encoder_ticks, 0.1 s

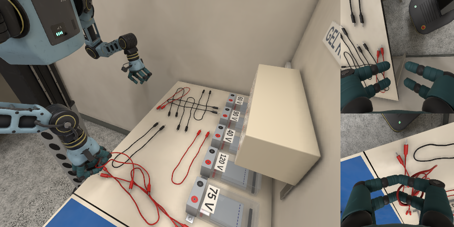R joints 79 93 -127 132 46 -51 2, 280 -343 89, 14 0 -99, 60 79 9, 0, tips 19 -3 109, 19 6 110, -19 5 110, -19 -4 109. L joints -14 25 -20 135 16 -98 3, 332 164 131, 22 -10 -97, -84 48 -24, 24, tips 19 20 109, 19 -20 109, -19 -20 109, -19 21 109. Torso joints 883. Base. Camera 551 -643 580, -7 78 -63, 100 7 -2
2947,3109,599,3545,2567,1473,2073,0,19,-3,109,19,6,110,-19,5,110,-19,-4,109,1886,2328,1820,3586,2235,936,2088,24,19,20,109,19,-20,109,-19,-20,109,-19,21,109,883,0,0,2048

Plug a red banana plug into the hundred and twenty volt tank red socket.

2997,3241,720,3652,2717,1349,1944,0,19,14,91,19,-19,80,-19,-19,79,-19,20,80,1884,2329,1821,3588,2235,937,2088,24,19,20,109,19,-20,109,-19,-20,109,-19,20,109,884,0,0,2048
